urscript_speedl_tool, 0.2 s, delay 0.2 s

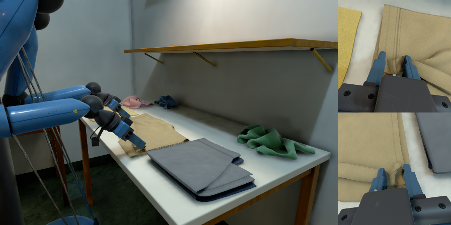R -112 310 762, 60 70 39, 54 0 -84, 35. L -237 311 1154, 61 69 39, 54 0 -84, 35. Base. Camera 350, 0 25 97, 100 0 0

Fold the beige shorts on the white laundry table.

speedl(in_tool([-0.008, -0.001, -0.006, 0.00, -0.03, -0.01]), a=5) # right
rq_move(126) # right
speedl(in_tool([-0.006, 0.000, -0.005, 0.01, -0.05, 0.01]), a=5) # left
rq_move(125) # left
set_base([0.000, 0.000, 0.00])
